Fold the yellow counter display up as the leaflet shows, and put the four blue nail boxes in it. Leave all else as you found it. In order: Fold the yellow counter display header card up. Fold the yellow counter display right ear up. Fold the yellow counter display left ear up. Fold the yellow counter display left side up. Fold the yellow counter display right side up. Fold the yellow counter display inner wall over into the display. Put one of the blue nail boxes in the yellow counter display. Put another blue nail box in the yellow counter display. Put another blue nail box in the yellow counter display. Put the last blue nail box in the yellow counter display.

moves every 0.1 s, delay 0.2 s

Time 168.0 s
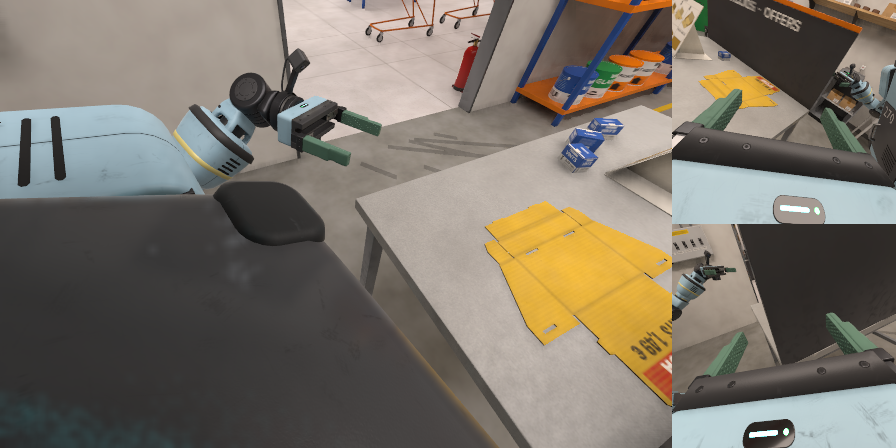C550 R589575210497510599600496504110e534595106 L514563344587507451452487413110e414594328 E555550

B485539464
R501500500 B485539464
B486539465
B487538466
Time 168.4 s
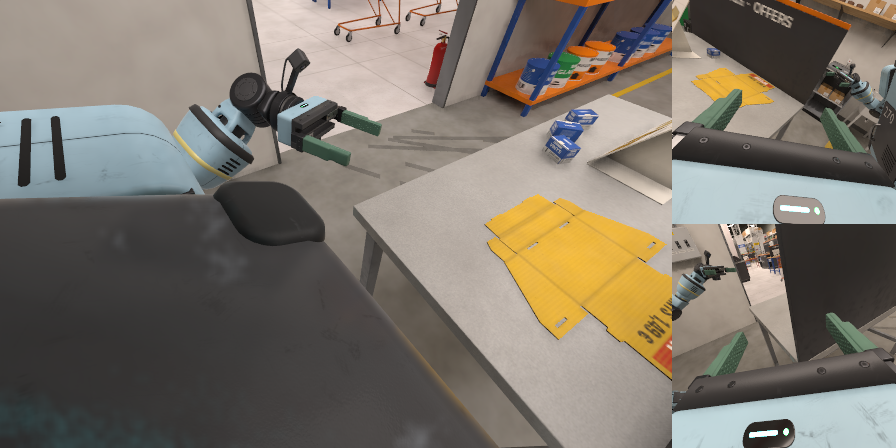C551 R589575210497510599600496504110e534595106 L514563344587507451452487413110e414594328 E555550

B487536467
B487535469
B487533471
B488531472
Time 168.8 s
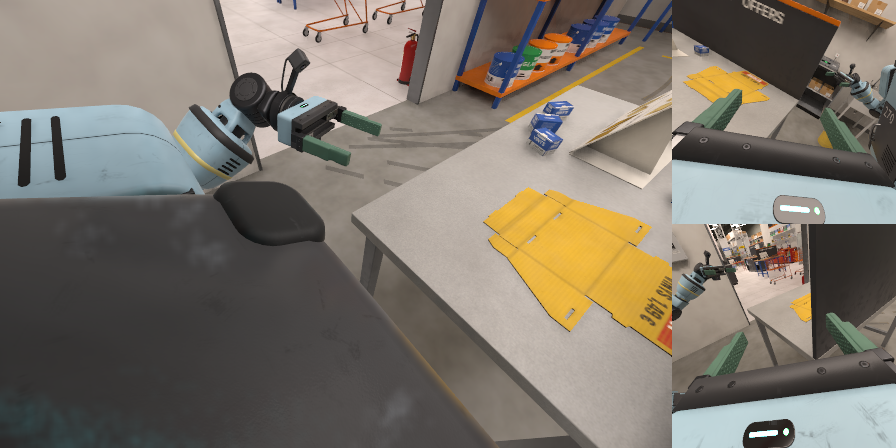C551 R590575210497510599600496504110e535595106 L514563344587507451452487413110e414594327 E555550

B490528474
B491526477
B491523479
B492520482
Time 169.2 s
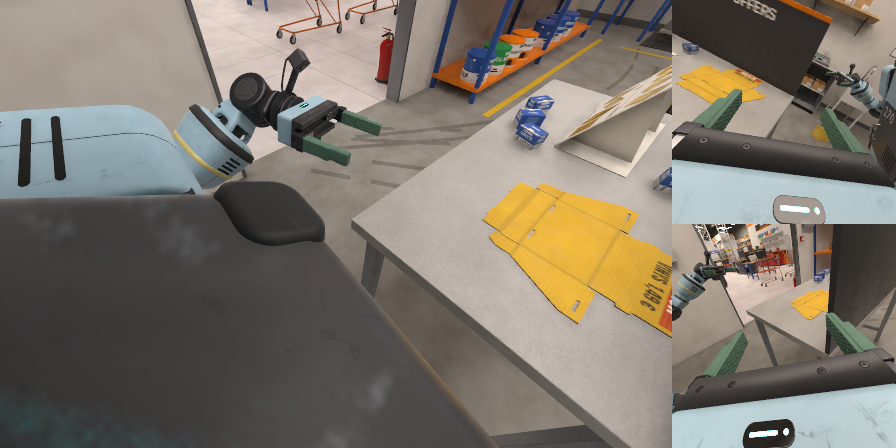C551 R590574210497510599600496504110e536595106 L514563344587507451452487413110e414594327 E555550

B493517485
B495513488
B496510491
B498506494
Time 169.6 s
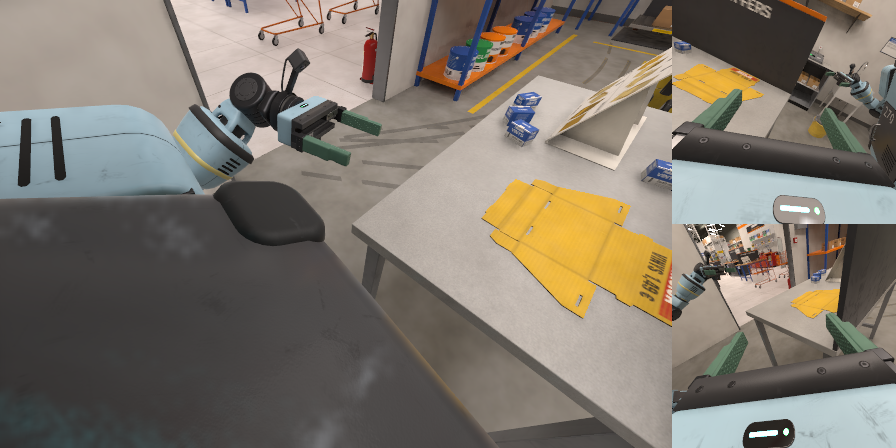C551 R590574210497510599600496504110e537595106 L514563344587507451452487413110e415594326 E555550

B499503497
hold
B500502499
B500504498
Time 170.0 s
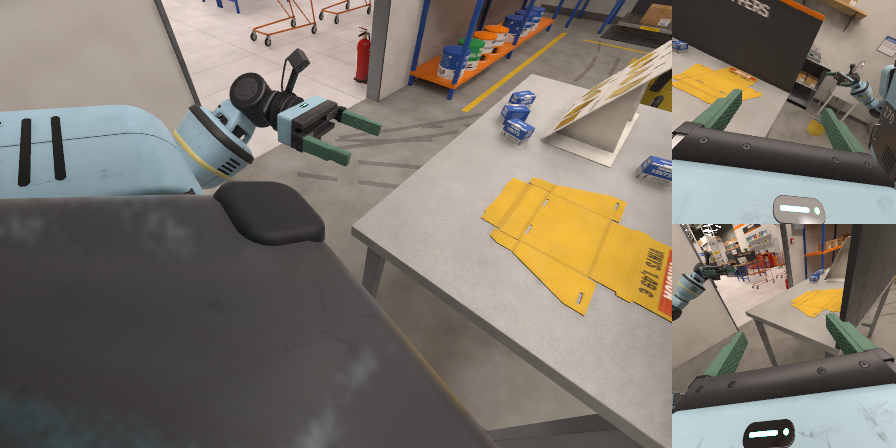C551 R590575210497510599600496504110e538595106 L514563344587507451452487413110e414594326 E555550

B500505497
B500507496
B500509495
B500510494
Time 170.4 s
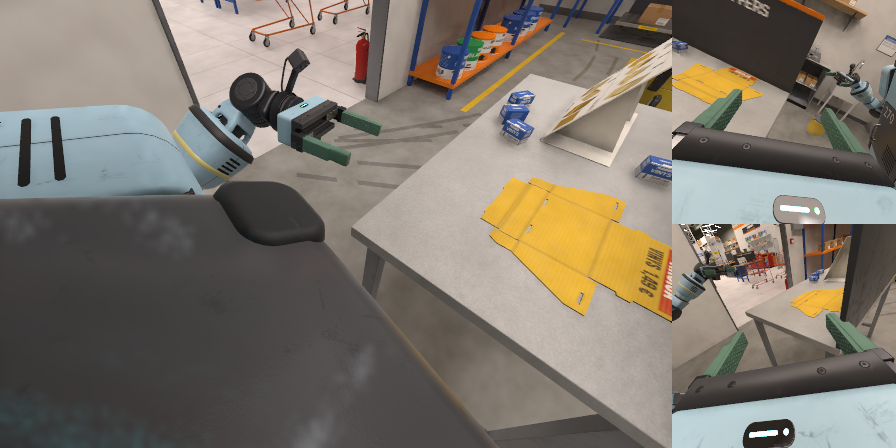C551 R590575210497510599600496504110e537595106 L514563344587507451452487413110e414594326 E555550

B500511493
B500513492
B500515491
B500516490
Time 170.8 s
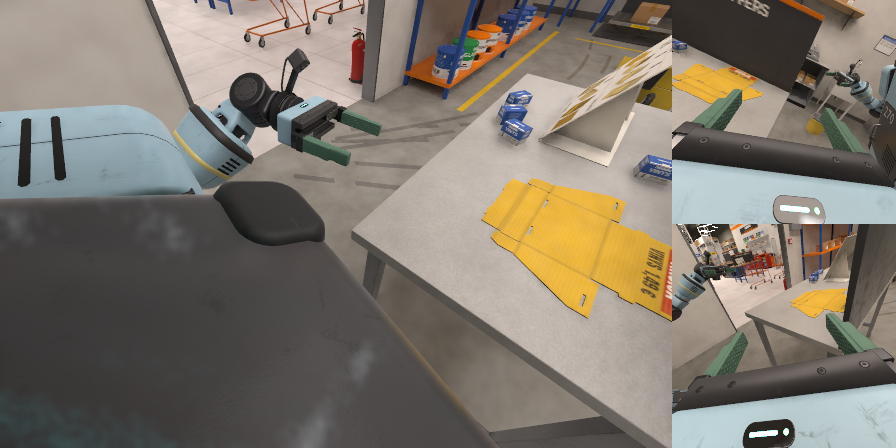C551 R590575210497510599600496504110e537595106 L514563344587507451452487413110e414594327 E555550

B500518489
B500519488
B500520487
B501522487
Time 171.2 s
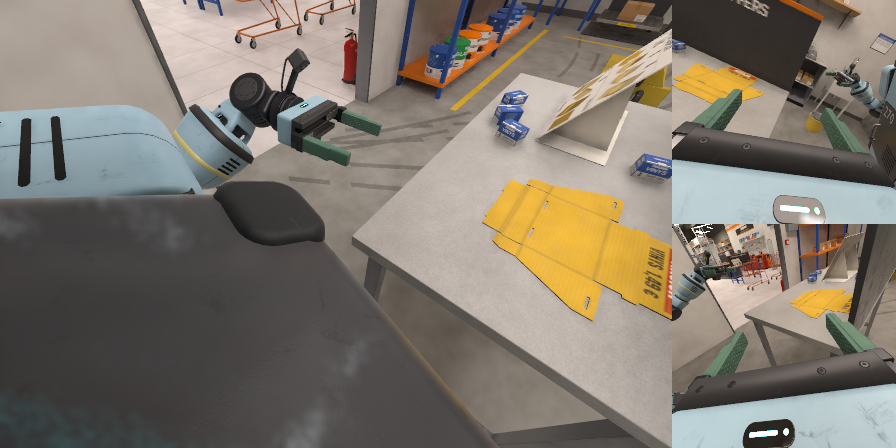C551 R590575210497510599600496504110e536595106 L514563344587507451452487413110e414594327 E555550

B501524486
B500525485
B500525484
B500527484
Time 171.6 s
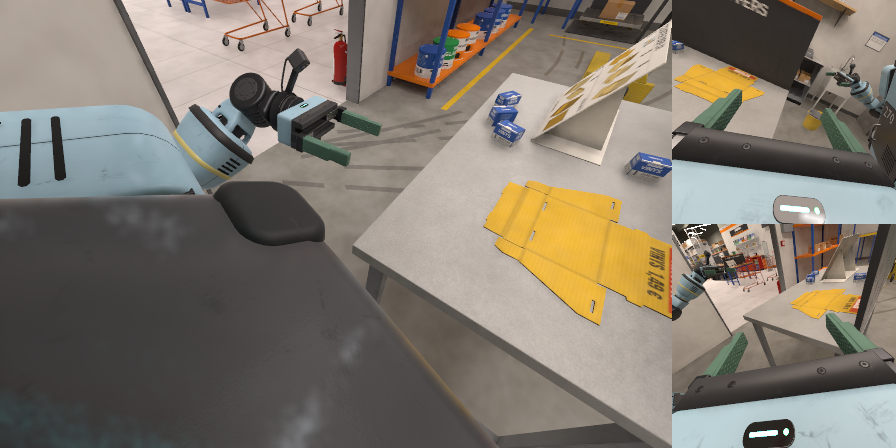C551 R590575210497510599600496504110e536595106 L514563344587507451452487413110e414594327 E555550

B501528483
B501529482
B501531481
B500532481
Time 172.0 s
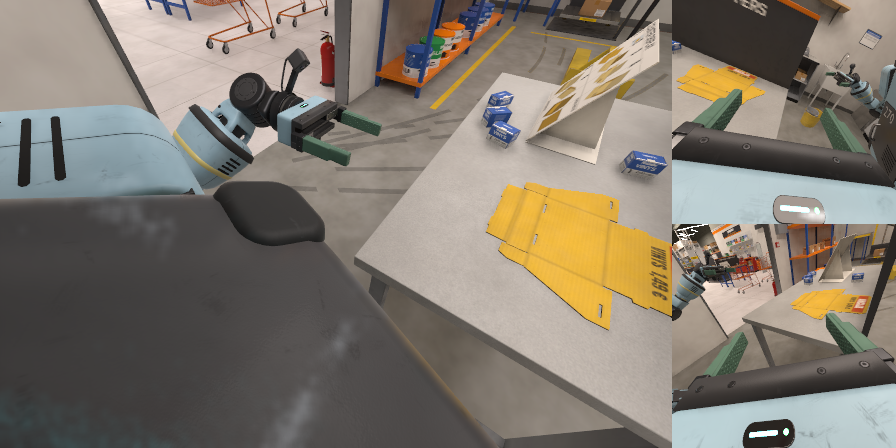C551 R590575210497510599600496504110e536595107 L514563344587507451452487413110e414594328 E555550

B500533480
B501533479
B501534479
B501535479
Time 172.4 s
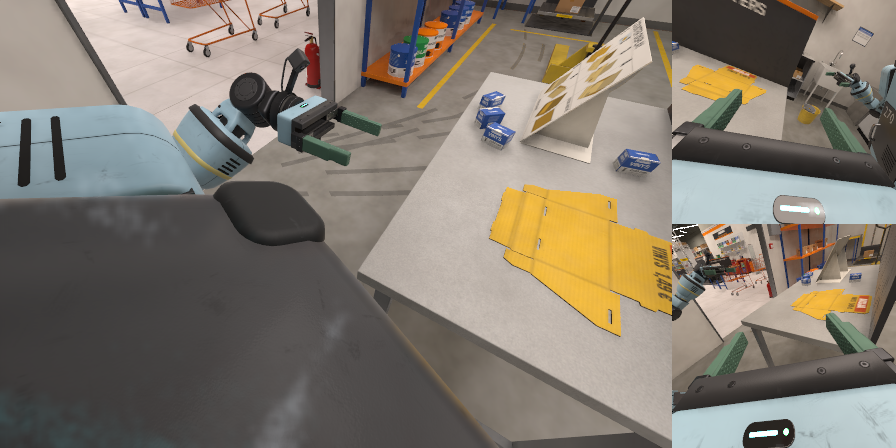C551 R590575210497510599600496504110e536595107 L514563344587507451452487413110e414594328 E555550

B501537478
B501537477
B501538477
B501538476
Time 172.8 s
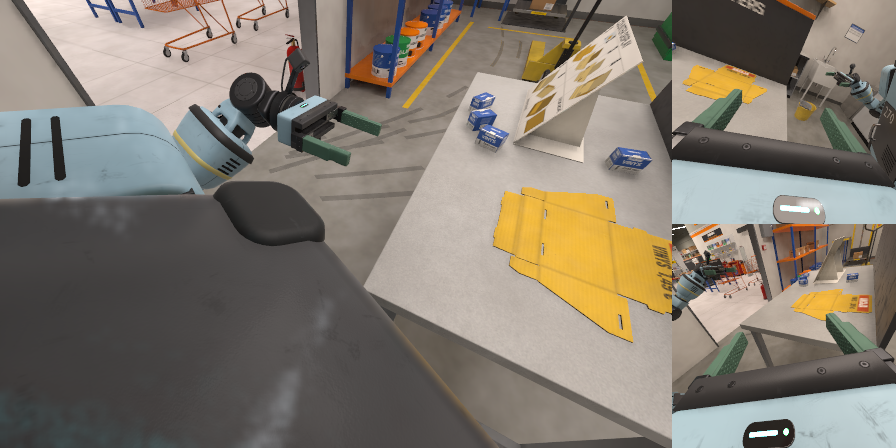C550 R590575210497510599600496504110e536595107 L514563344587507451452487413110e414594328 E555550

B500539476
B500540476
B501540476
B501540475
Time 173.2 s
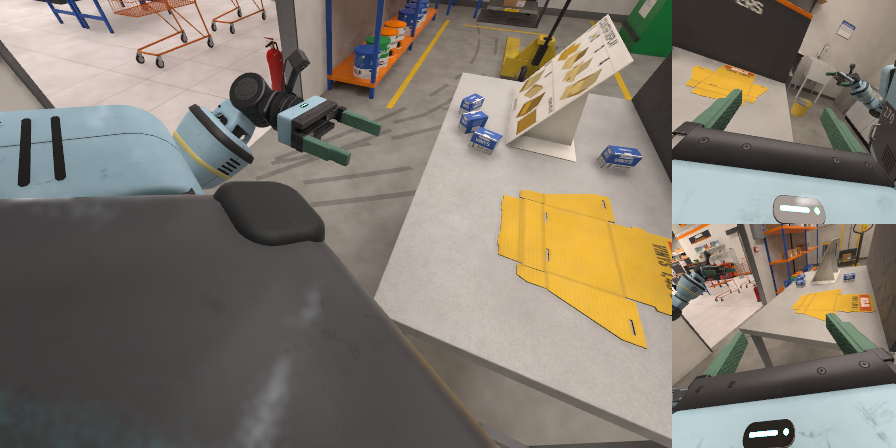C551 R590575210497510599600496504110e535595107 L514563344587507451452487413110e414594328 E555550

B501540475
B501541475
B501541475
B501542475
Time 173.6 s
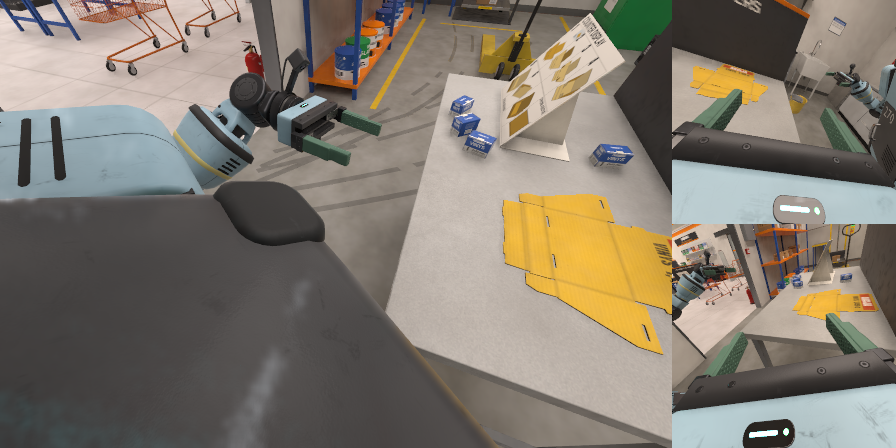C551 R590575210497510599600496504110e535595107 L514563344587507451452487413110e414594328 E555550

B501542475
B501542475
B501541474
B501541474
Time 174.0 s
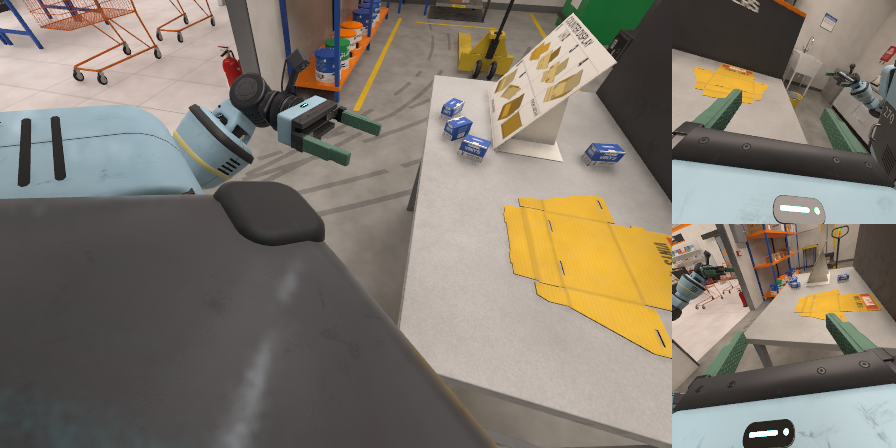C551 R590575210497510599600496504110e535595107 L514563344587507451452487413110e414594328 E555550

B501541475
B501541476
B501541475
B501540475
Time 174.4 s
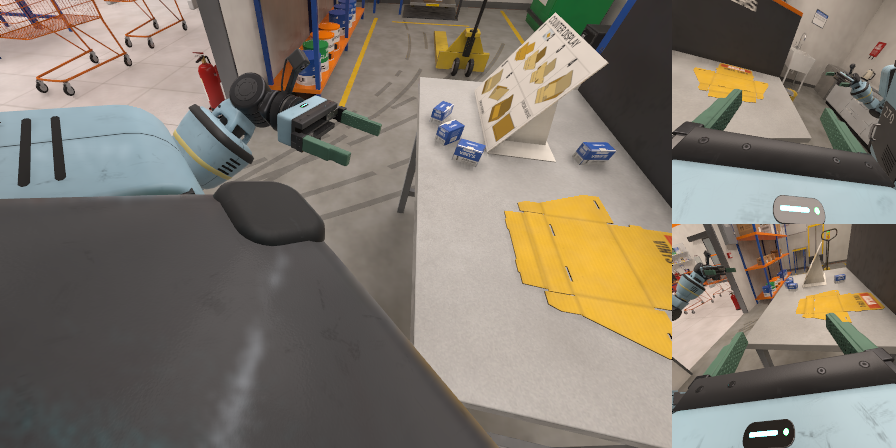C551 R590575210497510599600496504110e535595107 L514563344587507451452487413110e414594328 E555550

B501540476
B501539476
B501539476
B501538476
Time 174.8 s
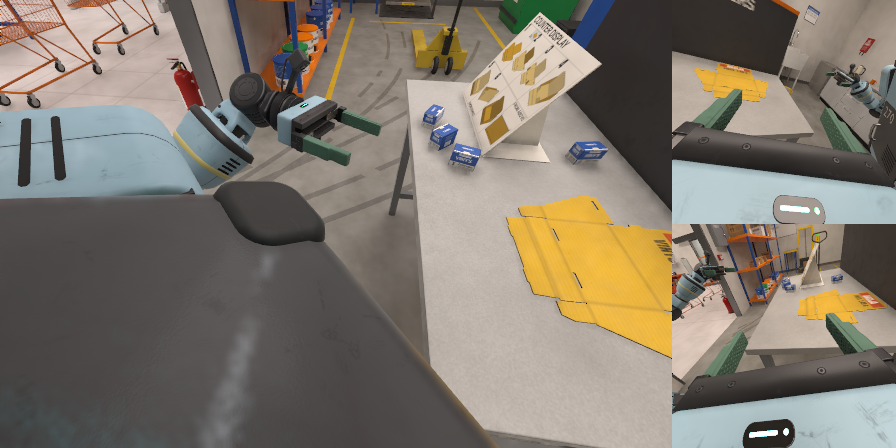C551 R590575210497510599600496504110e535595107 L514563344587507451452487413110e414594328 E555550

B501538477
B501537478
B501536478
B501535478
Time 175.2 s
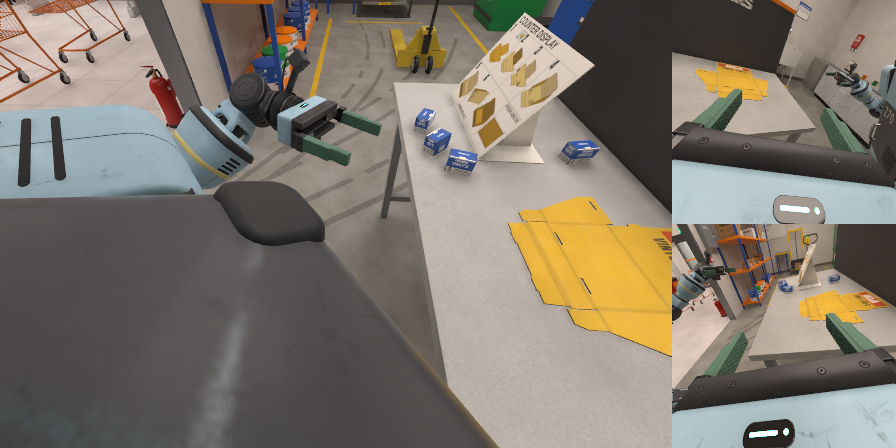C551 R590575210497510599600496504110e536595107 L514563344587507451452487413110e414594328 E555550

B500535479
B500534480
B501532480
B501531481
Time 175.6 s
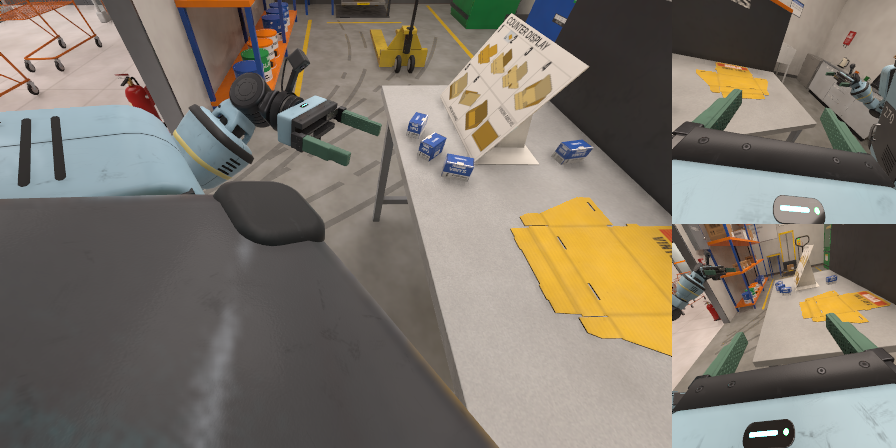C551 R590575210497510599600496504110e536595107 L514563344587507451452487413110e414594328 E555550

B501531481
B500530482
B500528483
B500527484
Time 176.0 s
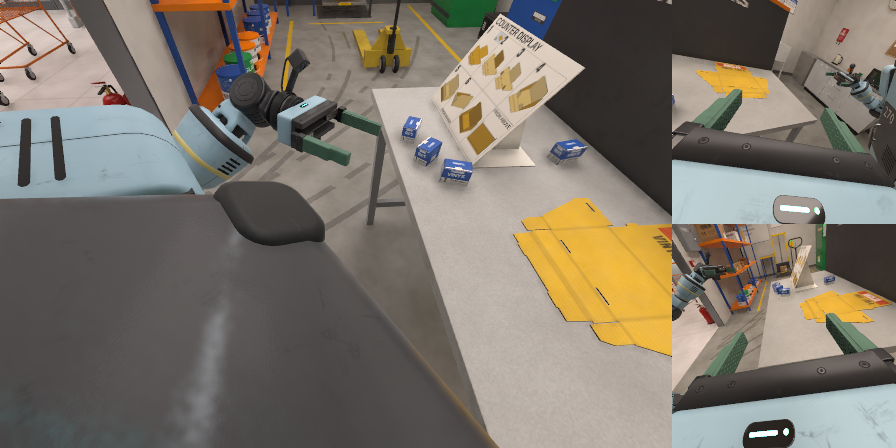C551 R590575210497510599600496504110e536595107 L514563344587507451452487413110e414594328 E555550

B501526484
B501524485
B500523486
B500522487
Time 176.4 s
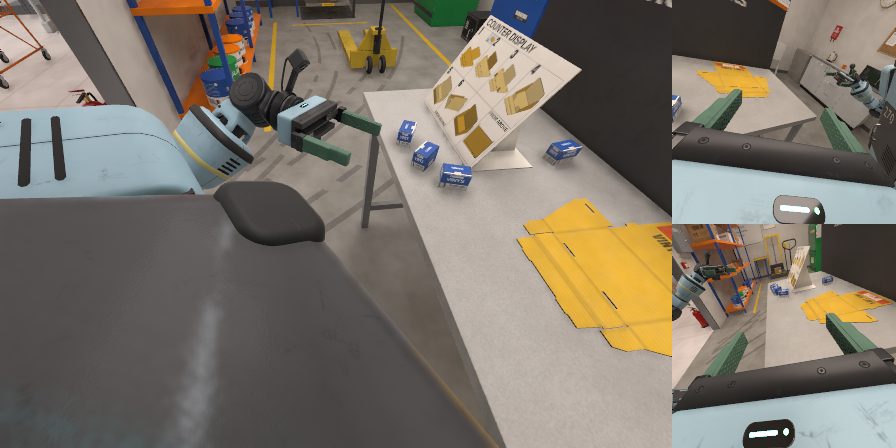C551 R590575210497510599600496504110e536595106 L514563344587507451452487413110e414594327 E555550

B500520487
B500519488
B500517489
B500516491
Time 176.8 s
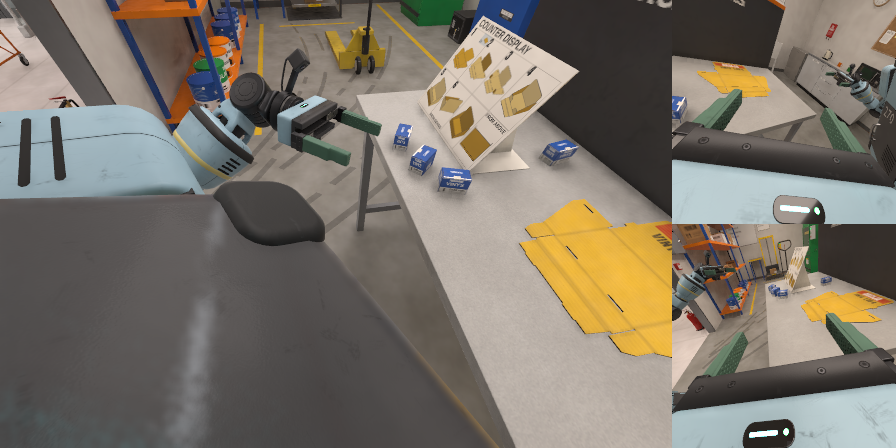C551 R590574210497510599600496504110e537595106 L514563344587507451452487413110e414594327 E555550

B500514491
B501513492
B501512493
B500510494
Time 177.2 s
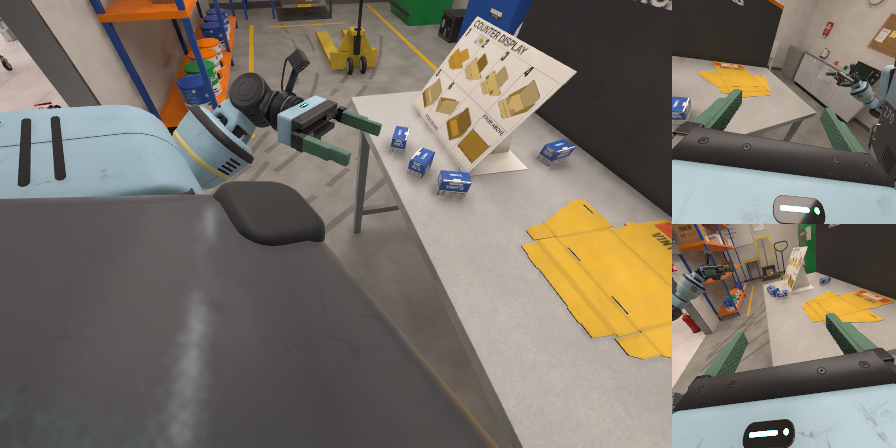C551 R590574210497510599600496504110e537595106 L514563344587507451452487413110e414594326 E555550

B500508495
B500506496
B500505497
B500504498
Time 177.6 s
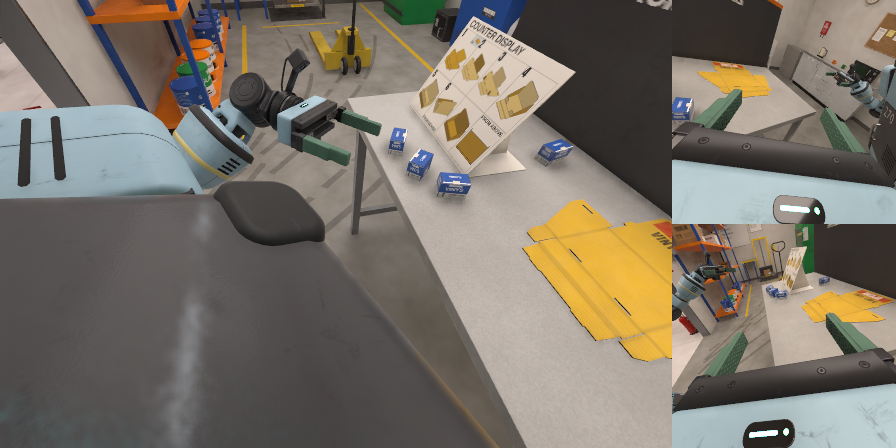C551 R590574210497510599600496504110e538595106 L514563344587507451452487413110e414594326 E555550

hold
hold
hold
E499500
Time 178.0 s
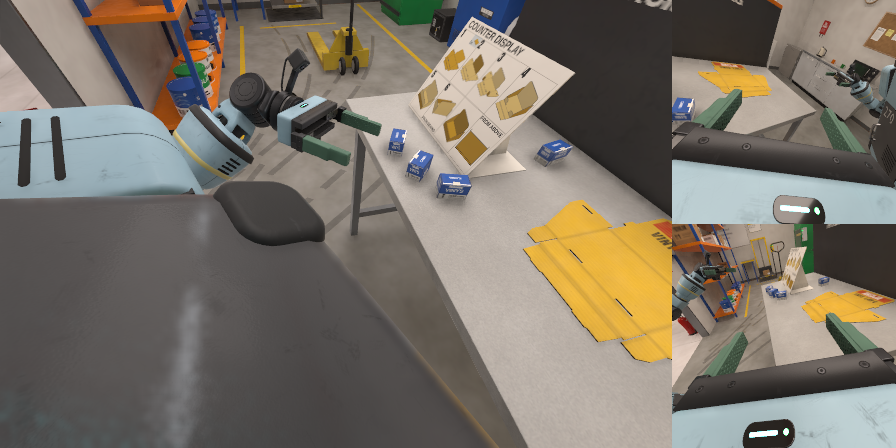C551 R590574210497510599600496504110e538595105 L514563344587507451452487413110e414594326 E555550

E483501
E453502
E418504
E391505
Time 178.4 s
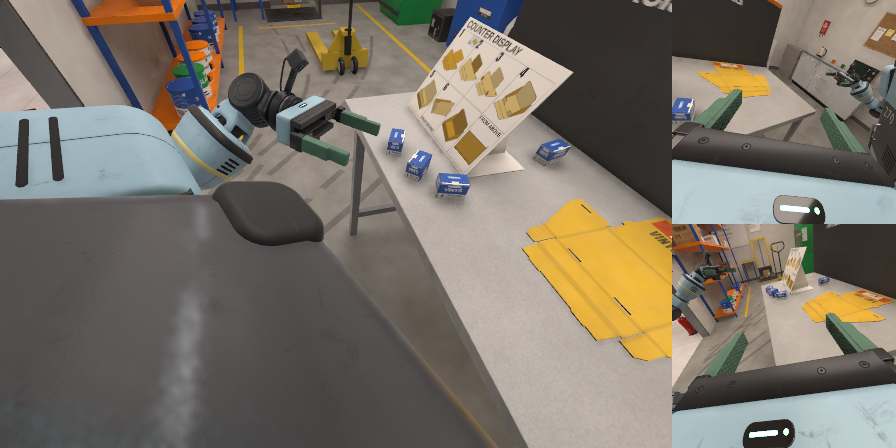C551 R590574213493510599600496507110e542595107 L510563345588507454455487412110e411594323 E553550

E378506
E384505
E407504
E442503
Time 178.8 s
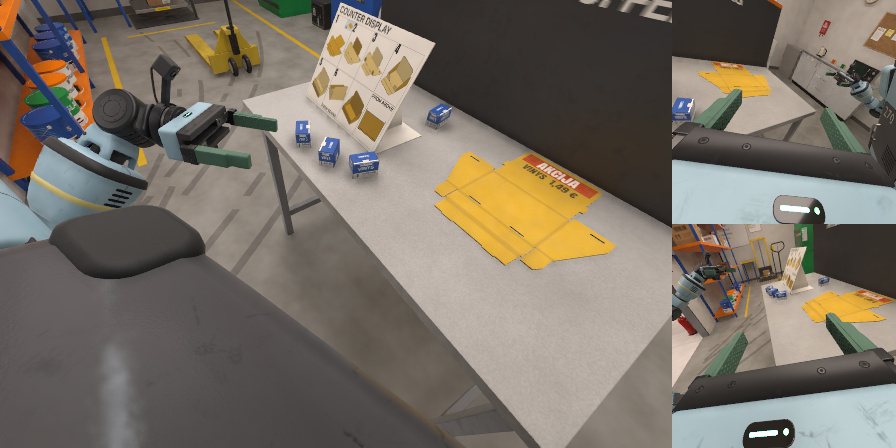C552 R589574253451510586587496550110e591594137 L459563337600507497498487401110e380594274 E527551

hold
hold
hold
hold
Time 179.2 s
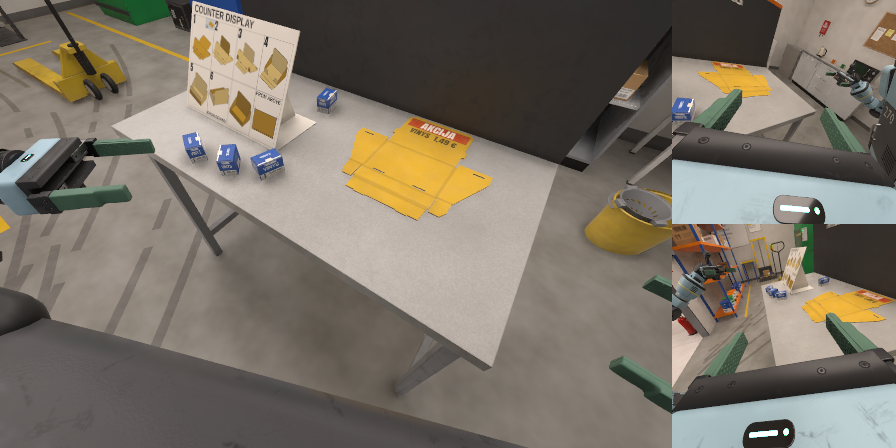C553 R580574275430510571571496570110e612594163 L433563323597507523523487404110e372594242 E512552

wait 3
B504503497
B512508492
B521514486
B530519481
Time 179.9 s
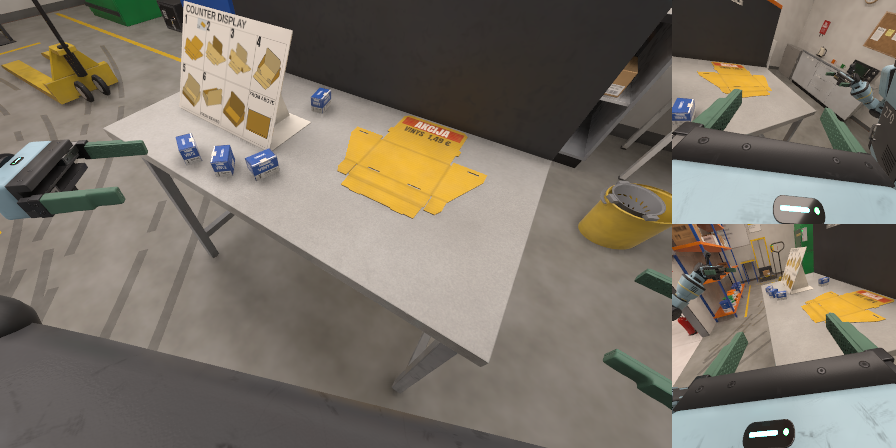C552 R579574276430510570570496571110e612594165 L433562322597507523524487404110e372594243 E512552

B537524476
B543528472
B548530469
B552532467
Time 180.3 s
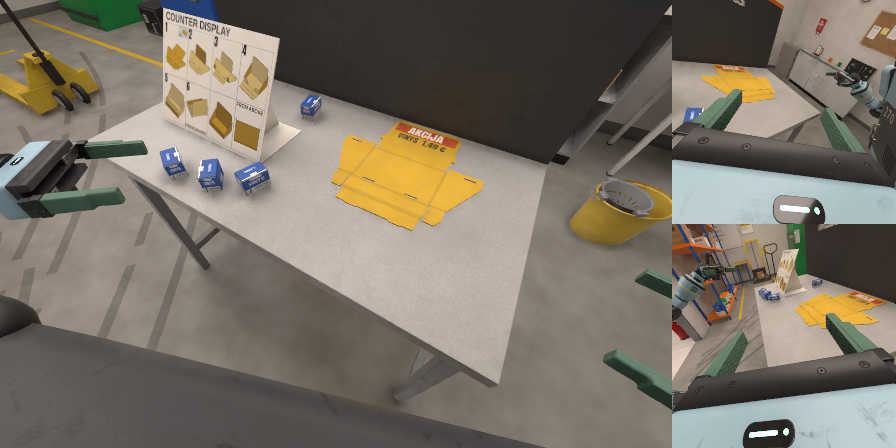C553 R580574275430510571570496571110e611594166 L433563322597507523524487404110e371594245 E512552

B554534465
B555534464
B554534465
B551532466
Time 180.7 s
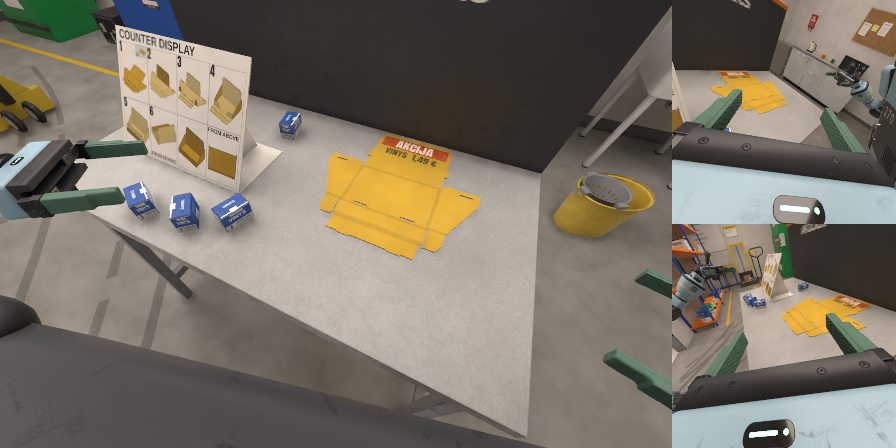C553 R580574275430510570570496571110e611594165 L433563322597507523524487404110e372594246 E512552

B548530469
B543527472
B537524476
B530519480
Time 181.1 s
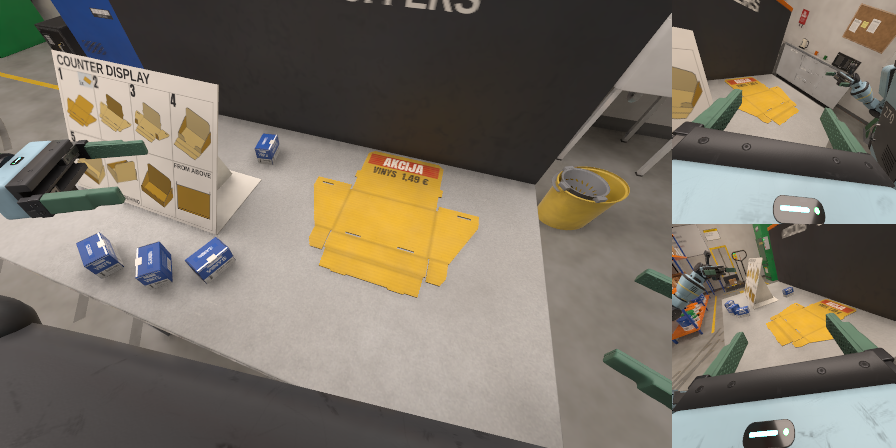C553 R580574275430510570570496571110e611594165 L433563322597507523524487404110e372594244 E512552

B522514485
B513509491
hold
hold
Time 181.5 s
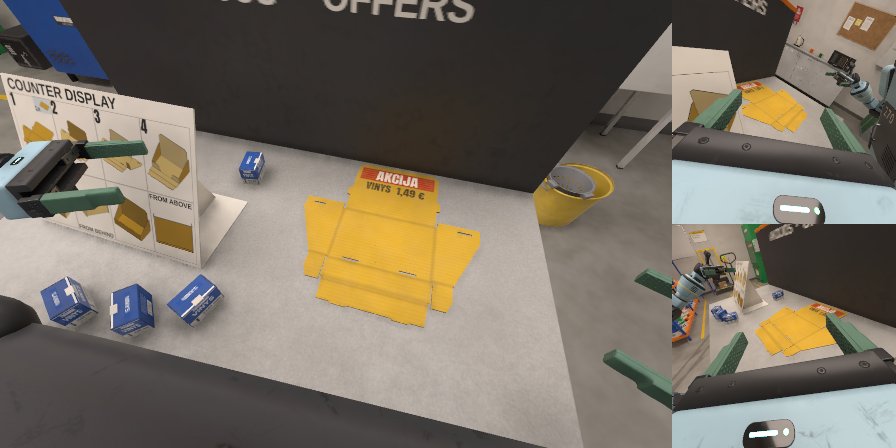C553 R580574275430510570570496571110e612594163 L433563322597507523524487404110e372594241 E512552

hold
hold
hold
hold
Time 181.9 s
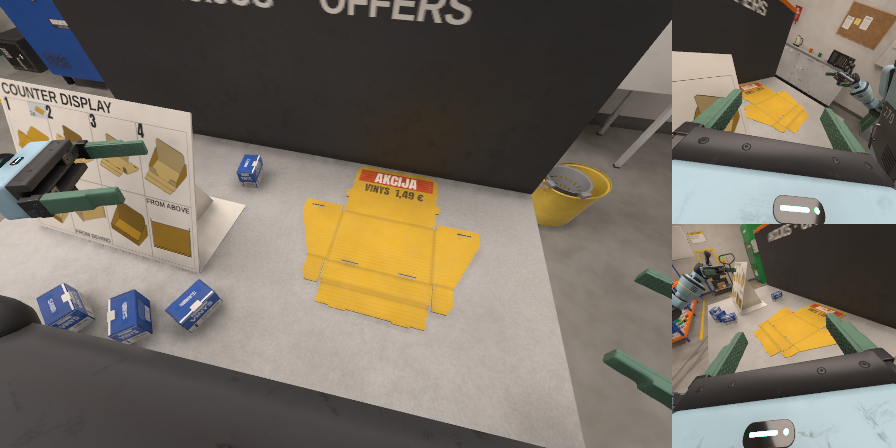C553 R580574275430510570570496571110e612594164 L433562322597507523524487404110e372594241 E512552

hold
L502497499
L514485496
L527472493
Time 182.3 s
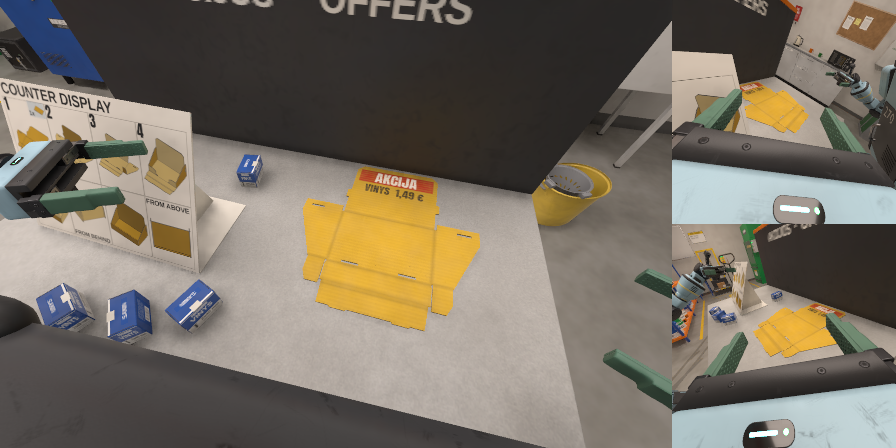C553 R580574275430510570570496571110e612594164 L433563322597507523524487404110e372594241 E512552

L533466491
L533465490
L532466490
L532466490
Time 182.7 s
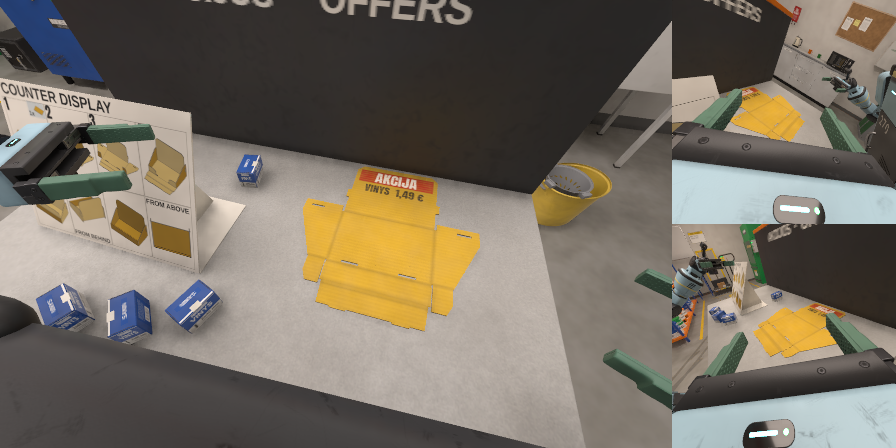C553 R580574275430510570570496571110e612594164 L444551319597507523524487404110e369587246 E512552

L533465491
L530467491
L518480494
hold
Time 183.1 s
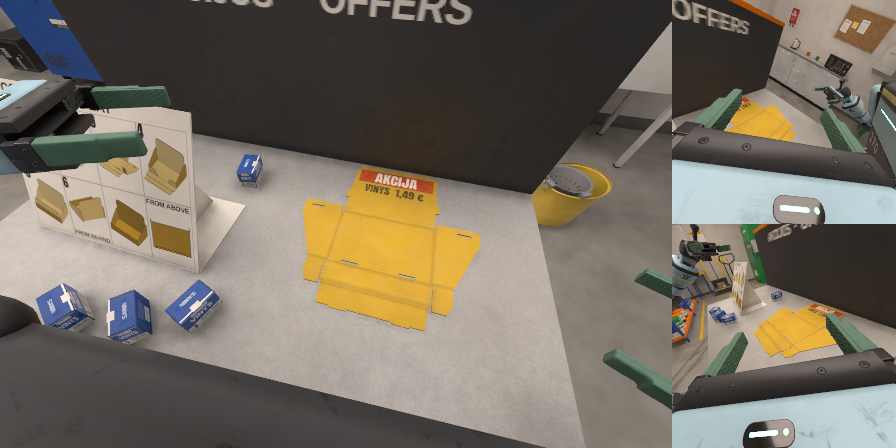C553 R580574275430510570570496571110e613594164 L459536315597508523524487404110e363573254 E512552

hold
hold
hold
L501500501
